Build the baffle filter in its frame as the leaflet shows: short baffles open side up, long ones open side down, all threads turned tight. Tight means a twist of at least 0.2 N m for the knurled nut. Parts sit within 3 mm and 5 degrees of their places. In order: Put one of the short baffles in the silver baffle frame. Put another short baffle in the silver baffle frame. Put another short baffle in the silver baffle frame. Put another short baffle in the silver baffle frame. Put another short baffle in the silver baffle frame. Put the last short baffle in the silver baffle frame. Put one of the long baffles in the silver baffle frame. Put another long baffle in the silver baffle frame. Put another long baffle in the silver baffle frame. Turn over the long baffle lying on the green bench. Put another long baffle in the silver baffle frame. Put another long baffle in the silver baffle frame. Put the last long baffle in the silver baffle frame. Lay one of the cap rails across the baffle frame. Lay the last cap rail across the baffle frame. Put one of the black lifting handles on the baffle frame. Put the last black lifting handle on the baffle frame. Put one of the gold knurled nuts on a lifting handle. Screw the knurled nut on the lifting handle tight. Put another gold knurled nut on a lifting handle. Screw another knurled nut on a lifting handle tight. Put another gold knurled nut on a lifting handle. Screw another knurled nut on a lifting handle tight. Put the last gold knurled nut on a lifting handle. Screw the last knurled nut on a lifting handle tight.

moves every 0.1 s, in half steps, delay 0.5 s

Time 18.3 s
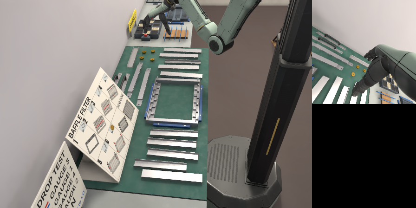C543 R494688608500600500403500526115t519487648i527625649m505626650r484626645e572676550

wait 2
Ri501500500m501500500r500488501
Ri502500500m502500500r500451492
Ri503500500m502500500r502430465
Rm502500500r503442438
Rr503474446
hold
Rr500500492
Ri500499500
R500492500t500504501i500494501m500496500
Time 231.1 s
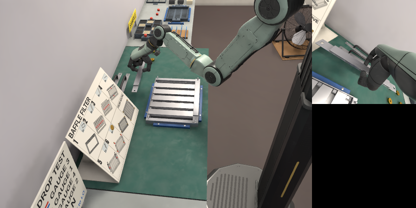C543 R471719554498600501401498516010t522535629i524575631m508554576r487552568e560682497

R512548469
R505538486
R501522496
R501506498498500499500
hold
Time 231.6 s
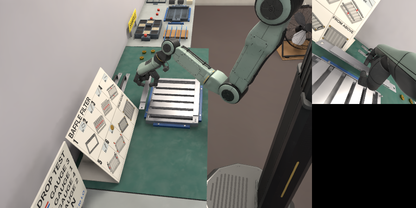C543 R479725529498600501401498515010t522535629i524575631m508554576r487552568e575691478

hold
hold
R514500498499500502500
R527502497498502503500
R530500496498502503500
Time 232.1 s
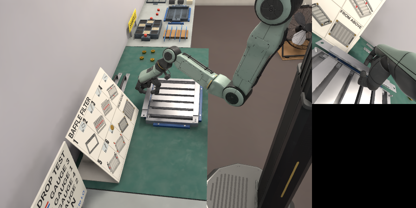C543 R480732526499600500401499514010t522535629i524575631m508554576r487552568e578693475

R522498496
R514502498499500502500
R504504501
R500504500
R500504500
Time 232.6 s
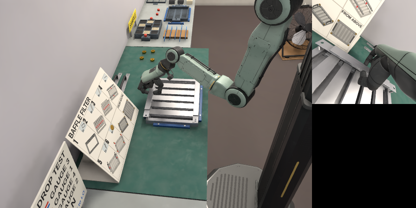C543 R484733525498600499401498515010t522535629i524575631m508554576r487552568e581693473

R500504500
R500504500
R500504500
R500504500
hold
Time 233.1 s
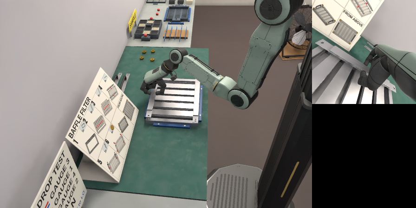C543 R487734525496600498401497515010t522535629i524575631m508554576r487552568e584694471

hold
hold
R500496500
R500494500
hold
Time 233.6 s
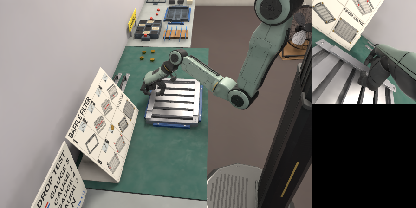C543 R486735525496600498401497515010t522535629i524575631m508554576r487552568e584694471

hold
hold
hold
R498500499
R498504499
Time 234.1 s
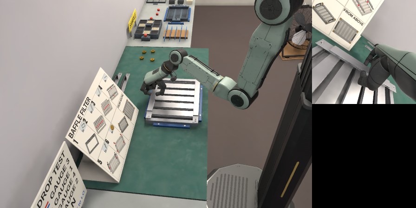C543 R487735525496600498401497515010t522535629i524575631m508554576r487552568e584694471

R500506500
R502506501
R502504501500502500500
hold
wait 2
R500502500
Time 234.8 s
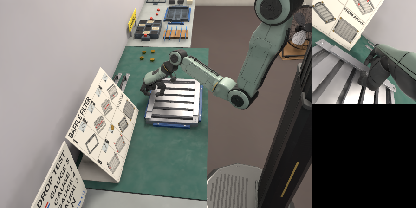C543 R486736525496600498401497515010t522535629i524575631m508554576r487552568e584694471

R500504500
R501506498
R501506498
R500506500
hold
R500502500
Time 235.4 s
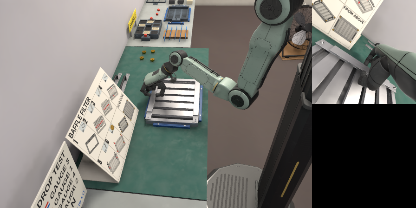C543 R486737525497600498401497516010t522535629i524575631m508554576r487552568e584694471

hold
hold
R500498500
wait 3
R500502500t501504498i501494497
R500504500t500501500i500499500
Rt500499500i500501500
R501502498
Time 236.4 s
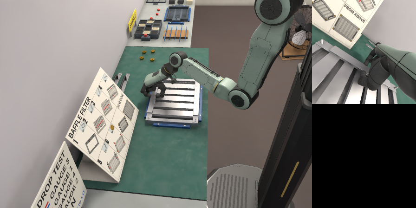C543 R486738525496600498401497516010t522535629i524575631m508554576r487552568e584694471

R501496498t500498500i500501500
R500486500i500501500
R495466504t500495500i500504500
R486450512502500501500i499506499m500499505r500498505
R457452533501500506500t500498500m500498509r500497508
R426462555501502508500m500498509r500497508
R410478568503504510500m500500507r500499506
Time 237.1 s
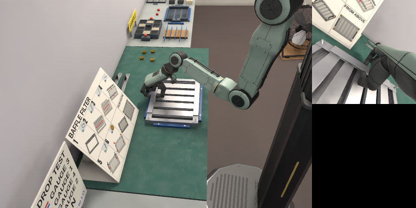C543 R486738525497600498401497516013t522533629i523577631m508554576r487552568e584694471

R405490572504504512500m500500505r500500504
R406496570505502513500
R411498567505502513500m500500502
R422500558505504511500r500500501
R435504550503504510500
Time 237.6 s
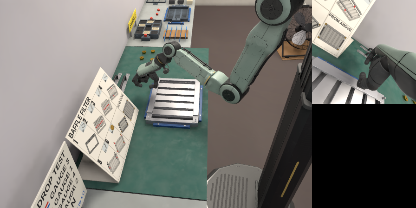C543 R474727534492600500402492517019t522530629i523583630m508552585r487548576e576692478

R456510535504502508500
R473514520
R490512507502502504500
R499504502
hold
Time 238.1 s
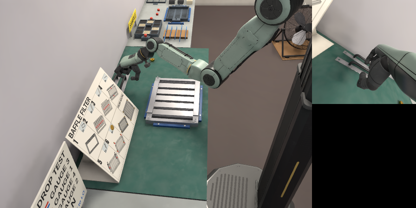C543 R450726552483598502403483519019t522530629i523583630m508552590r487549579e557682494

R500500500
hold
hold
R496512502t500503500i500497501
R493524503t500502500i500499500
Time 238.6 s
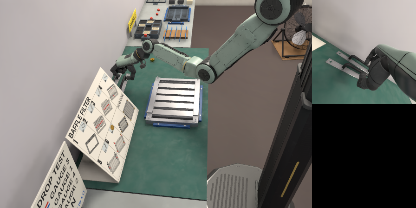C543 R445729556480598504404479520019t522530629i523583630m508552590r487549580e552679498

R492528501t501505499i501496499m500500497r500500498
R492526501t500501500i500498500m500501500r500499500
R494524501t500501499i500497499m500500499r500500499
R497522500t500498501i500500501m500500502r500500501
Rt500499500
R498504499
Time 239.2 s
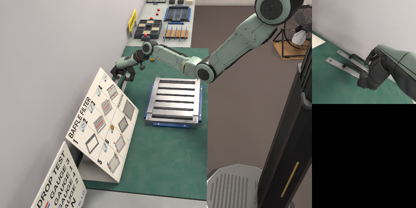C543 R444732557480598504404479520016t522532629i523582630m508552590r487549580e552678498

hold
R500500500
Rt500501500i500498500
Rt500505500i501495500
Ri501495500
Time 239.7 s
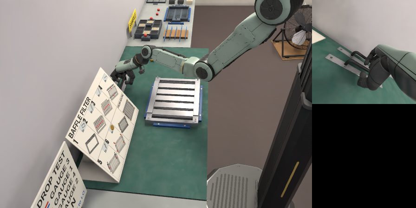C543 R442737557479598504404479520015t522532629i523580631m508552590r487548579e550677499

Ri501495500
Rt500502500i500495500
Ri500495500
Rt500502500i500495500
Rt500503500i501495500
Rt500503500i501495500
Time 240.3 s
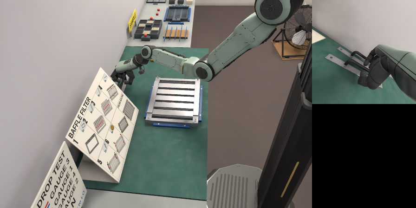C543 R442738557479598504404479520008t522537629i524575631m508552590r487548579e550677499

Rt500499500i500499500
Rt500502498i500497497m500500499r500500499
Rt501506497i501494496m500499496r500500496
Rt501509496i502492495
Rm500500496r500500496
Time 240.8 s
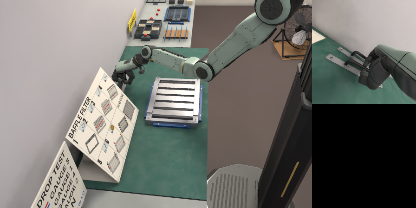C543 R442737557479598504404479520001t522540629i525568631m508552590r487548579e550677499

R500496500t500509497i501492497m500500496r500500497
R500484500m500500496r500500497
R503470500t501508497i501492496m500500496r500501497
R519456501500510500500m500500496r500501497
R539448503500522500500
R558454505500532500500m500500497r500501497
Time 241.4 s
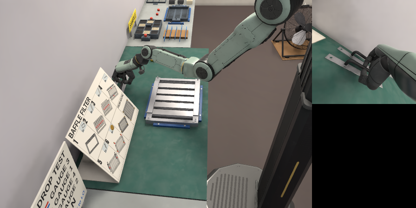C543 R442738557480598504404479520000t523541628i525566630m508552586r487549575e550677499

R574466506500544500500
R589478507498550499500m500501498r500501498
R600486507500558497500
R608492510501564498500
R611496510501564498500m500501499r500501499
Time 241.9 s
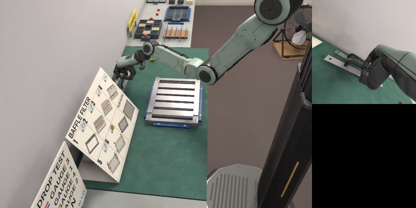C543 R447729557480598506406479527000t522541628i525566631m508552579r487550571e555681495

R612498511501566498500
R612500511501566498500
R611500513500566497500
R610500512501564496500
R602500511501562496500
